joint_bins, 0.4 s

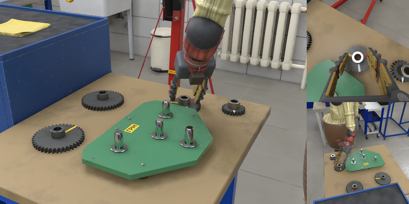R joints -23 9 66 89 -93 31 -29, 542 63 43, 45 -37 -81, -63 -77 0, 56. Torso joints 262. Camera -48 838 480, 61 -66 -43, -73 -68 0

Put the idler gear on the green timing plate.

128 128 127 128 129 128 127 30 128
